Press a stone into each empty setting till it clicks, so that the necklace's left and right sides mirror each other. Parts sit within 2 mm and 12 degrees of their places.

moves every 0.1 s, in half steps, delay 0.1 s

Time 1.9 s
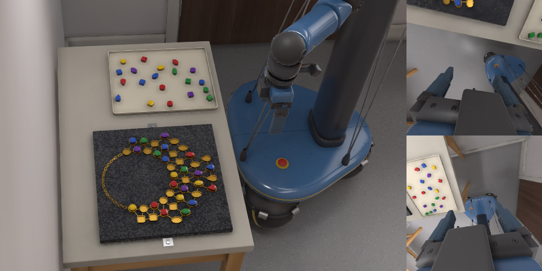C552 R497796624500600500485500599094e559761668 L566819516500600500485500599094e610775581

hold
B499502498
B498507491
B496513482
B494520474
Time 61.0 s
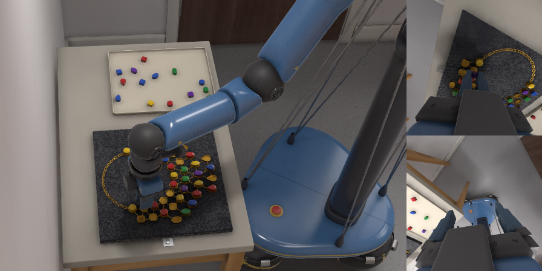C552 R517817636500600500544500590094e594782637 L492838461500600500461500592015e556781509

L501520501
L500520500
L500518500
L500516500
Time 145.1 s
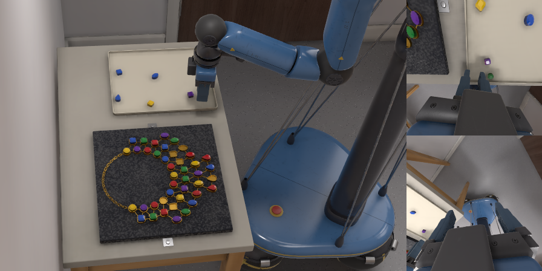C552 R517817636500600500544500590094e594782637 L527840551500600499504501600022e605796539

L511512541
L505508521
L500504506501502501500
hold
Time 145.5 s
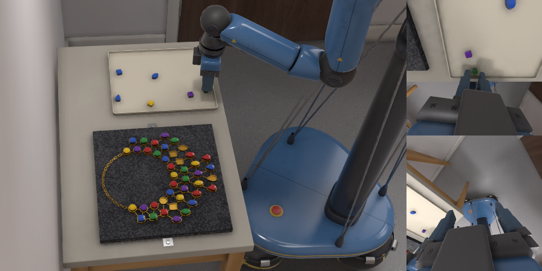C552 R517817636500600500544500590094e594782637 L529842559500600500505500600022e605796538

L500500500
hold
hold
hold
L500508500500498500500
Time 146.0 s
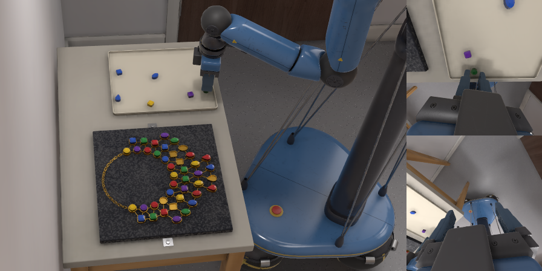C552 R517817636500600500544500590094e594782637 L529842559500600500506500600022e606796538

L500516500500496500500
L500516500
L500514500
L500510500
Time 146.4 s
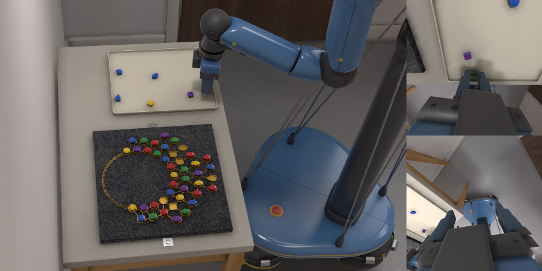C552 R517817636500600500544500590094e594782637 L529846559500600500504500600022e606796538

L500506500
hold
hold
L500500500500500500478
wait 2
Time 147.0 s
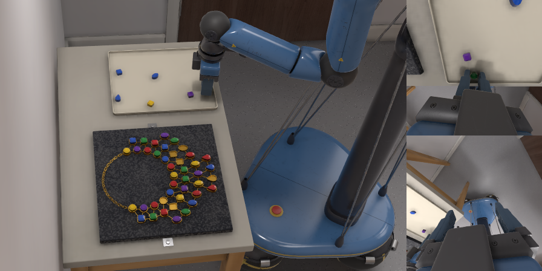C552 R517817636500600500544500590094e594782637 L529847559500600500504500600022e606796538

hold
hold
hold
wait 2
L500484500
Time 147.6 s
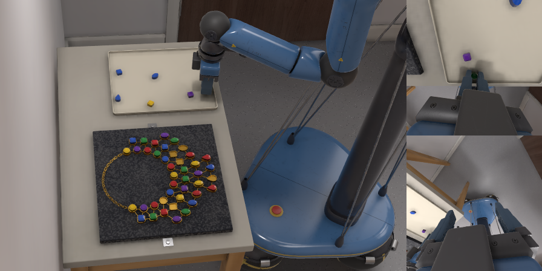C552 R517817636500600500544500590094e594782637 L529847559500600500504500600015e606796538

L500470497500498500500
L496466480500494500500
L490466461500488500500
L482468437500482500500
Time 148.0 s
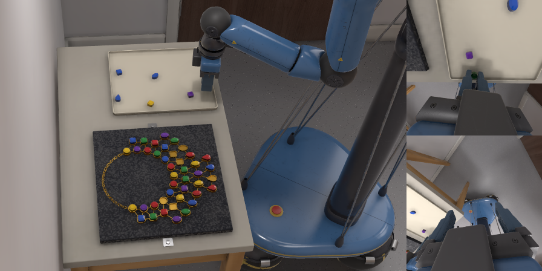C552 R517817636500600500544500590094e594782637 L528841556500600500501500600015e605796539

L477474419499476499500
L474484408499472499500
L474492405500470500500
L474498402500470500500
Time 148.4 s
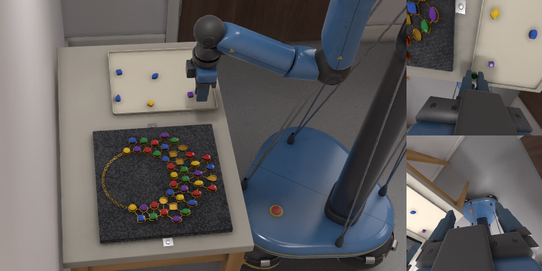C552 R517817636500600500544500590094e594782637 L523836538500600501482499598015e600797541

L474500402497470500500
L474500402497470500500
L474500402497470500500
L474500402499470499500
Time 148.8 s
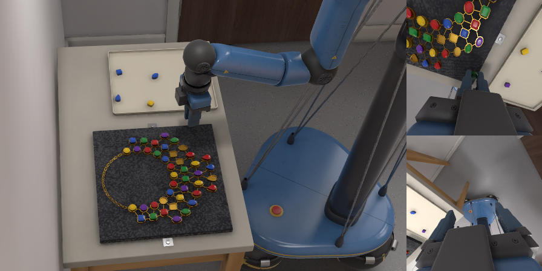C552 R517817636500600500544500590094e594782637 L518836519500600501462499593015e593797539

L472500403499470499500
L472500403499472501500
L472500403499472501500
L474502402499470499500
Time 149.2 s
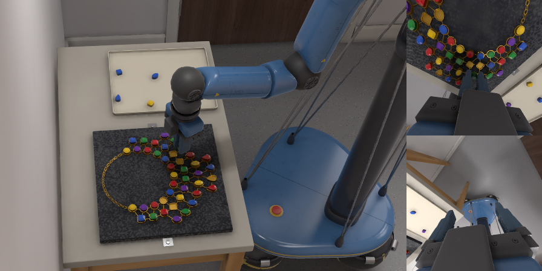C552 R517817636500600500544500590094e594782637 L511836495500600501441499580015e578794530

L474504405499470499500
L475506409499472501500
L476506417499476501500
L482506440499482501500
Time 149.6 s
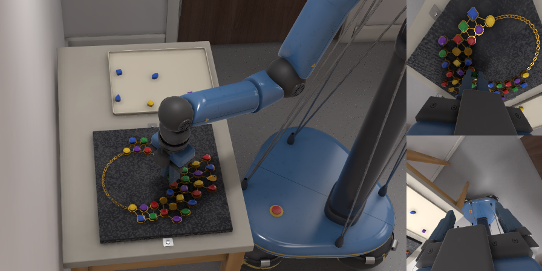C552 R517817636500600500544500590094e594782637 L505837474500600501424500565015e568790519

L490504461499488501500
L495504482
L498502496500498500500
hold
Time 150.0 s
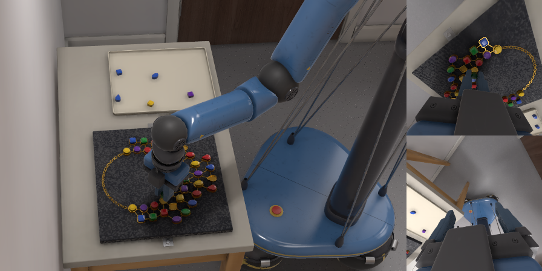C552 R517817636500600500544500590094e594782637 L503838467500600500420500559015e566788516

hold
hold
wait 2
L500510500
L500520500
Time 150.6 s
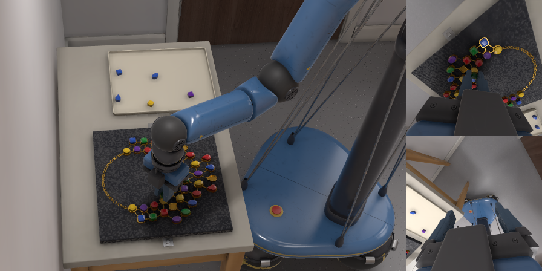C552 R517817636500600500544500590094e594782637 L503839467500600500419500559015e566788516

L501522501
L501518501
L500516500
L500516500
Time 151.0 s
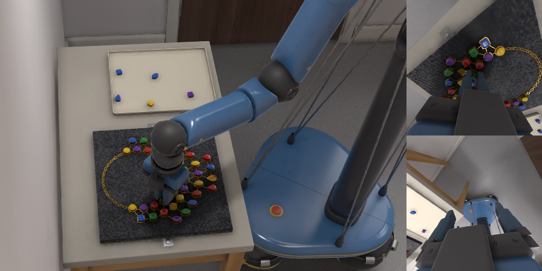C552 R517817636500600500544500590094e594782637 L503843467500600500419500559015e566788516

L500522500
L500532500
L500534500
hold
